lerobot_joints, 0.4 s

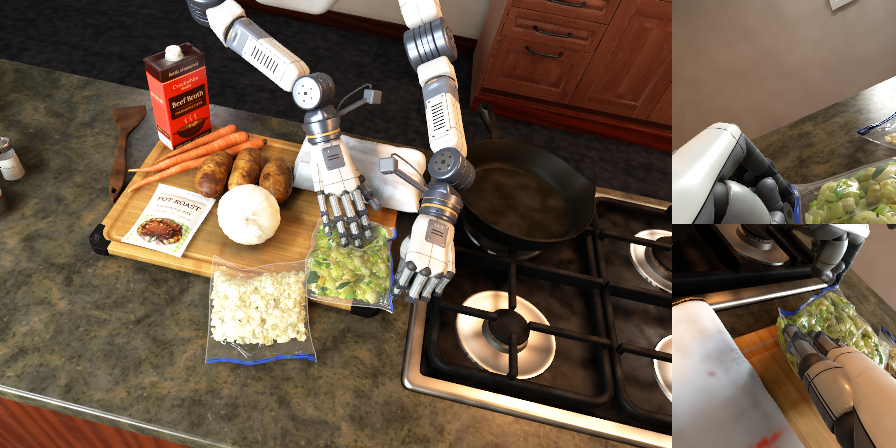R joints 62 -15 -93 49 -136 43 -128, 464 219 18, -8 13 -99, 86 50 -1, 29, tips 56 104 74, 26 143 97, 4 153 101, -18 145 97, -40 120 88. L joints 47 28 -21 31 83 -25 -39, 663 337 50, 40 -21 -89, -91 -11 -39, 0, tips 21 -44 81, 18 -41 121, 6 -44 74, -10 -40 66, -22 -39 59. Torso joints 711. Camera 1151 276 741, -66 -7 -75, -21 97 10
{"right_j1.pos": 62.2, "right_j2.pos": -15.1, "right_j3.pos": -93.5, "right_j4.pos": 48.6, "right_j5.pos": -135.8, "right_j6.pos": 43.4, "right_j7.pos": -127.7, "right_grip.pos": 30, "right_thumb_x.pos": 55.6, "right_thumb_y.pos": 103.9, "right_thumb_z.pos": 74.3, "right_index_x.pos": 26.4, "right_index_y.pos": 143.1, "right_index_z.pos": 97.1, "right_middle_x.pos": 4.3, "right_middle_y.pos": 152.7, "right_middle_z.pos": 101.5, "right_ring_x.pos": -17.6, "right_ring_y.pos": 144.9, "right_ring_z.pos": 96.8, "right_little_x.pos": -39.6, "right_little_y.pos": 120.4, "right_little_z.pos": 88.4, "left_j1.pos": 47.4, "left_j2.pos": 28.4, "left_j3.pos": -21.3, "left_j4.pos": 31.0, "left_j5.pos": 83.0, "left_j6.pos": -25.3, "left_j7.pos": -39.4, "left_grip.pos": 0, "left_thumb_x.pos": 21.1, "left_thumb_y.pos": -43.8, "left_thumb_z.pos": 80.5, "left_index_x.pos": 18.5, "left_index_y.pos": -41.1, "left_index_z.pos": 121.3, "left_middle_x.pos": 6.0, "left_middle_y.pos": -43.5, "left_middle_z.pos": 74.2, "left_ring_x.pos": -9.9, "left_ring_y.pos": -40.2, "left_ring_z.pos": 66.0, "left_little_x.pos": -22.3, "left_little_y.pos": -38.5, "left_little_z.pos": 59.3, "t1.pos": 710.8}

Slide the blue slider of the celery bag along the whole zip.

{"right_j1.pos": 61.5, "right_j2.pos": -16.3, "right_j3.pos": -93.3, "right_j4.pos": 45.0, "right_j5.pos": -132.6, "right_j6.pos": 43.4, "right_j7.pos": -130.5, "right_grip.pos": 29, "right_thumb_x.pos": 55.4, "right_thumb_y.pos": 103.9, "right_thumb_z.pos": 74.3, "right_index_x.pos": 26.3, "right_index_y.pos": 143.2, "right_index_z.pos": 97.0, "right_middle_x.pos": 3.1, "right_middle_y.pos": 151.1, "right_middle_z.pos": 104.6, "right_ring_x.pos": -20.6, "right_ring_y.pos": 138.1, "right_ring_z.pos": 103.1, "right_little_x.pos": -40.2, "right_little_y.pos": 122.7, "right_little_z.pos": 85.3, "left_j1.pos": 34.8, "left_j2.pos": 33.6, "left_j3.pos": -13.6, "left_j4.pos": 44.8, "left_j5.pos": 91.7, "left_j6.pos": -28.6, "left_j7.pos": -50.3, "left_grip.pos": 0, "left_thumb_x.pos": 21.4, "left_thumb_y.pos": -44.3, "left_thumb_z.pos": 80.4, "left_index_x.pos": 17.3, "left_index_y.pos": -47.0, "left_index_z.pos": 124.2, "left_middle_x.pos": 6.0, "left_middle_y.pos": -43.4, "left_middle_z.pos": 74.2, "left_ring_x.pos": -9.7, "left_ring_y.pos": -40.1, "left_ring_z.pos": 66.6, "left_little_x.pos": -22.1, "left_little_y.pos": -38.4, "left_little_z.pos": 59.8, "t1.pos": 710.4}
